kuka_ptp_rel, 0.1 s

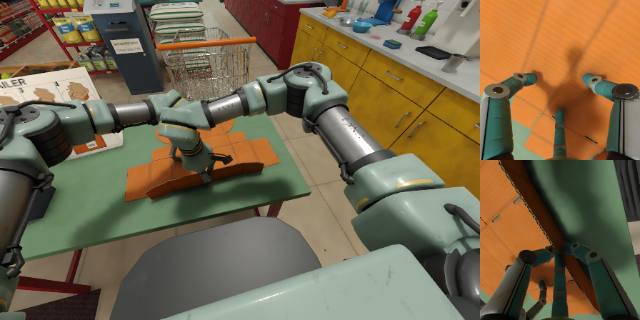R joints 92 9 -100 103 -132 106 119, 455 1 62, 15 -13 -98, -52 84 -19, 3, tips 0 -8 147, 11 6 147, -7 4 148. L joints 91 14 -108 76 -120 81 -75, 608 58 23, 22 1 -98, -46 -88 -11, 81, tips 0 48 146, 42 -24 146, -42 -25 146. Torso joints 310. Base. Camera 96 -19 541, 62 -16 -77, -25 -97 0

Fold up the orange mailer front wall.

R: GRIP(0.0)
R: SET_thumb({thumb_x 0.0, thumb_y 8.7, thumb_z -4.6})
R: SET_index({index_x -12.9, index_y -7.8, index_z -7.8})
R: SET_middle({middle_x 12.5, middle_y -7.3, middle_z -7.4})
L: GRIP(83.3)
